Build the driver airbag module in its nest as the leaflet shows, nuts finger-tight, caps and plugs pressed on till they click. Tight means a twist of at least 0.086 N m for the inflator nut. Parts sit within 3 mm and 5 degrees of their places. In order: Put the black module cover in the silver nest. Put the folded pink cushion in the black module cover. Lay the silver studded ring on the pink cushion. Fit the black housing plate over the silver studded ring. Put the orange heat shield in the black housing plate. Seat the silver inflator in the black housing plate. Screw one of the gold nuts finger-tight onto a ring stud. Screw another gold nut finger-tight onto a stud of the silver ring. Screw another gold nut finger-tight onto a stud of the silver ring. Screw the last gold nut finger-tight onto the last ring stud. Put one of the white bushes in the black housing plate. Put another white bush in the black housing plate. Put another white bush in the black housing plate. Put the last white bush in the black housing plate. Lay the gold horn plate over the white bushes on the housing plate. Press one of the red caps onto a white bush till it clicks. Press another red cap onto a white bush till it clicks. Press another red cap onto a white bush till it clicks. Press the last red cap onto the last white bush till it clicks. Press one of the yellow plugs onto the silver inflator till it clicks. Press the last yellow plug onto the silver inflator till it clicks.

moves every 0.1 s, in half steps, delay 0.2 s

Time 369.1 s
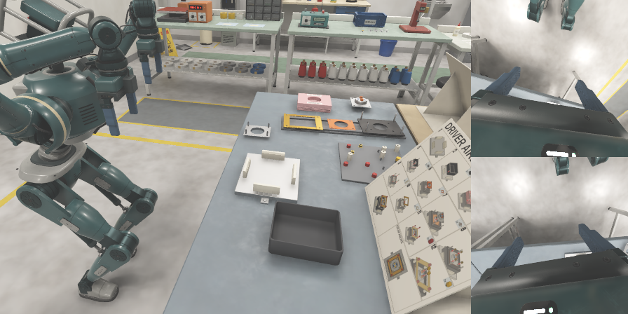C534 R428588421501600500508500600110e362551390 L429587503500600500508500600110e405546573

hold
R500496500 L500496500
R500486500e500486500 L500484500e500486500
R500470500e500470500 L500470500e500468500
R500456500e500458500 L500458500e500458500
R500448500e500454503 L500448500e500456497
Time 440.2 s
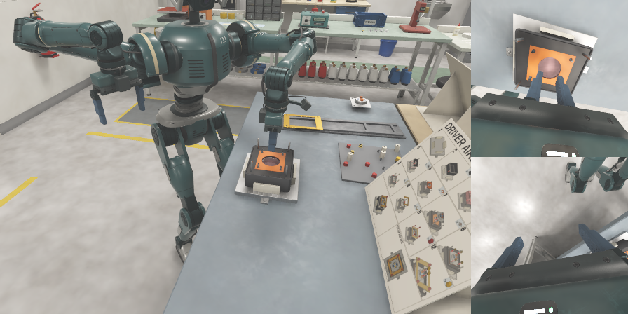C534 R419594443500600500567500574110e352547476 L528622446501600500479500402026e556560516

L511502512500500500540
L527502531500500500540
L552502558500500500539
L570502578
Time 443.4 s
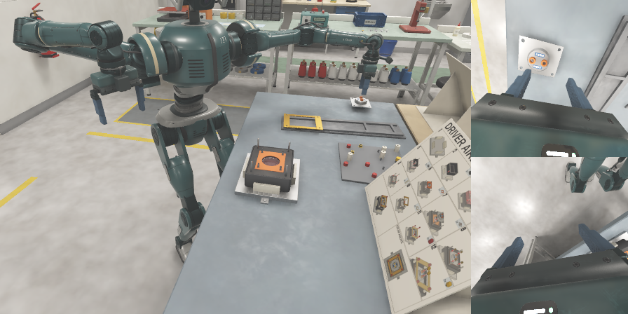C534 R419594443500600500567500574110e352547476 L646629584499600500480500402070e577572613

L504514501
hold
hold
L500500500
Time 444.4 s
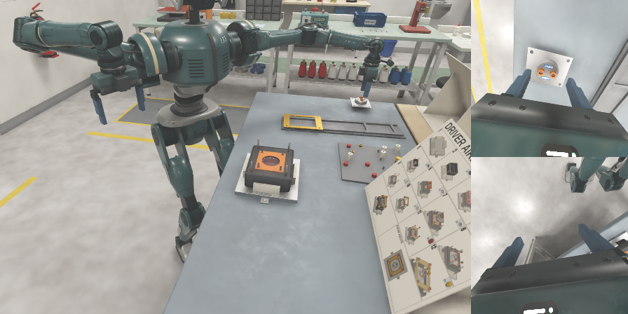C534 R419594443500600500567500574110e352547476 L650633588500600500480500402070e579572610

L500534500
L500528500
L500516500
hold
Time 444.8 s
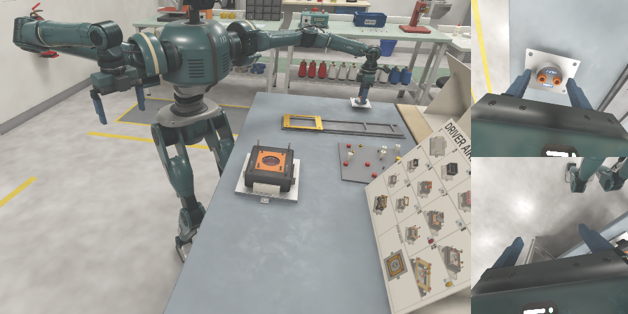C534 R419594443500600500567500574110e352547476 L650642589500600500479500402070e579573610

hold
hold
hold
L500500500500500500460
L500500500500500500460
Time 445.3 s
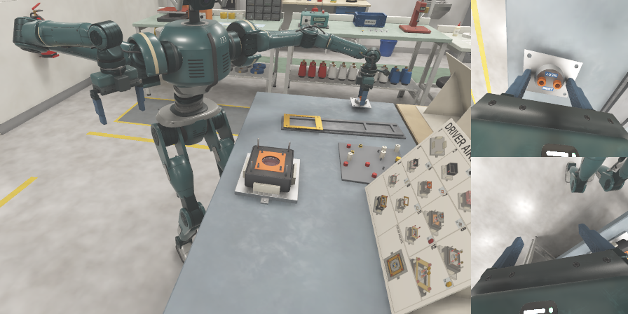C534 R419594443500600500567500574110e352547476 L650644589500600500479500402070e579574610

L500500500500500500460
L500500500500500500460
L500500500500500500490
L500500500500500500490
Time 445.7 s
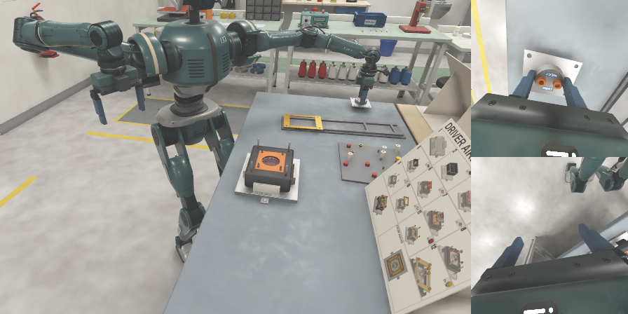C534 R419594443500600500567500574110e352547476 L650644589500600500479500402056e579574610

L500500500500500500490
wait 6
L500482500
L498464499
L493440493
L484428484
L469440464
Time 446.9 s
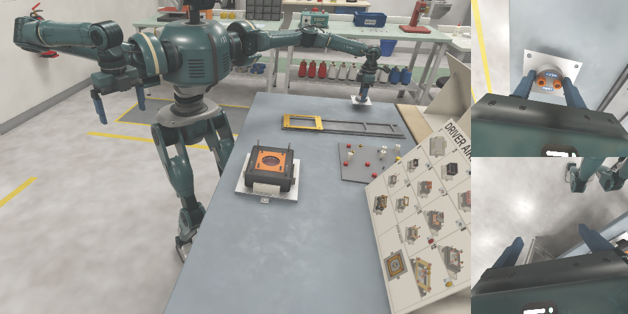C534 R419594443500600500567500574110e352547476 L649640589500600501479501402055e578573610

L451462444
L433478424
L422482413
L416484404
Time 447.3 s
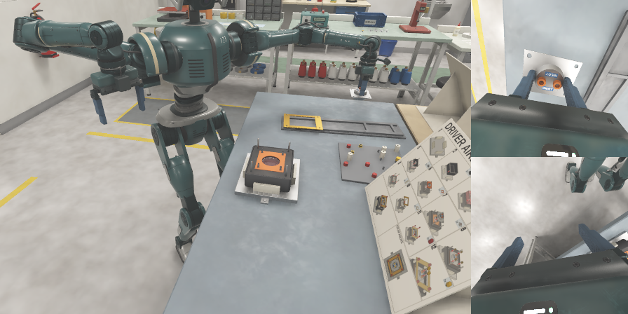C534 R419594443500600500567500574110e352547476 L642630580500600501479501402055e576572615

L416484404
L415484402
L417484403
L415486402
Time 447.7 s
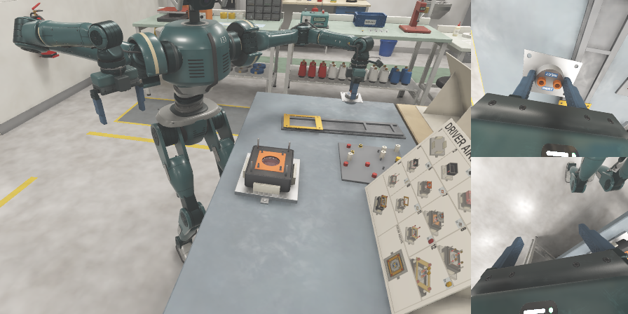C534 R419594443500600500567500574110e352547476 L625627561500600500479500402055e574573618

Re499500502 L416486404e520480461
L414484403e522474454
L417482403e523472446
L417484403e525476432
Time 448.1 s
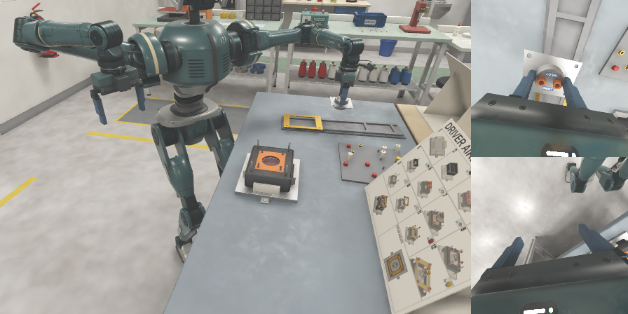C534 R419594443500600500567500574110e352547476 L607624541500600500479500402055e578571611

L415484402e524474424
L414484403e520468416
L414484403
L416484404
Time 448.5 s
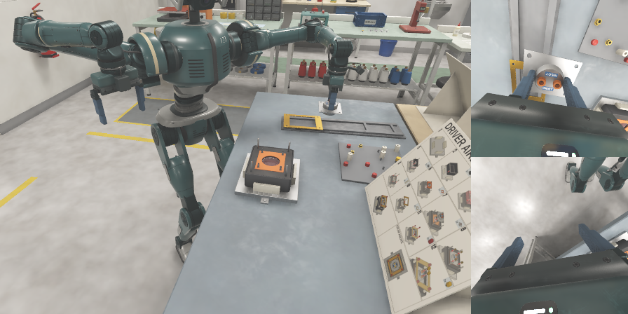C534 R419594443500600500567500574110e352547476 L589621521500600500479500402055e583565598

L414484403
L414484403
L416484404e486474390
L416484404e478474389
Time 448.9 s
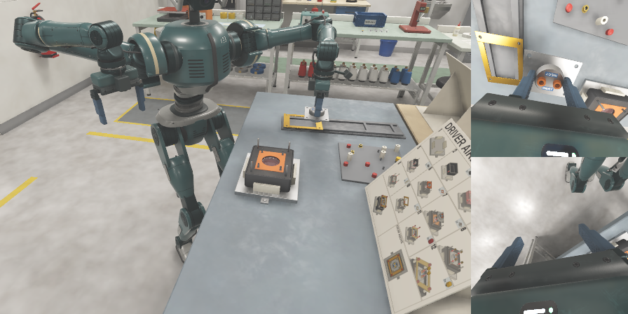C534 R419594443500600500567500574110e352547476 L572619501500600500479500402055e585559577

L417484405e470478393
L416484404e461484392
L416484404499500502500e452488394
L416484404e445492398
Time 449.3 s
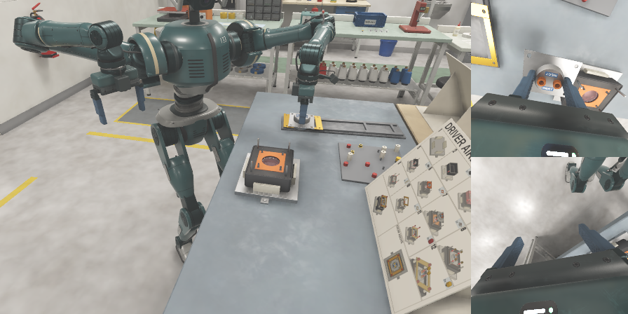C534 R419594443500600500567500574110e352547476 L554616481500600500479500402055e581554554

L417484405e437494402
L419484409e431498407
L426486417e430500419
L441494432e437504436
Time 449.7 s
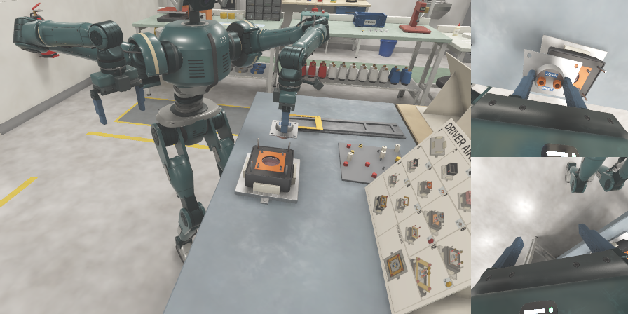C534 R419594443500600500567500574110e352547476 L537613461500600500479500402055e569553532

L457502450e452508454
L478512472e474512474
L494518488e493510493
L501514498e501508498
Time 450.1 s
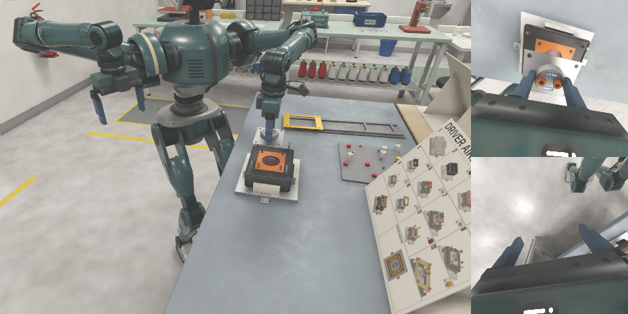C534 R419594443500600500567500574110e352547476 L525613448500600500479500402055e556554517

Le502502501
L500498500500502500500
hold
hold
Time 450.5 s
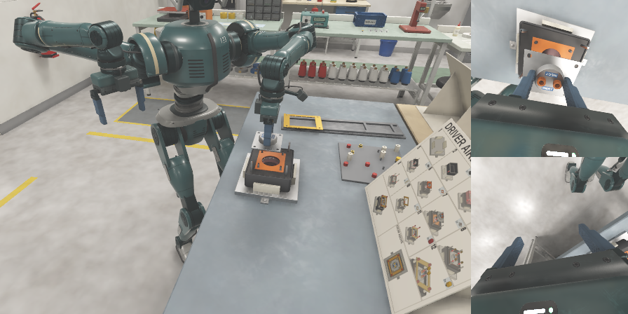C534 R419594443500600500567500574110e352547476 L525616447500600499479499402055e555556516

hold
L504510501
L508524499
L514540498
L515548496
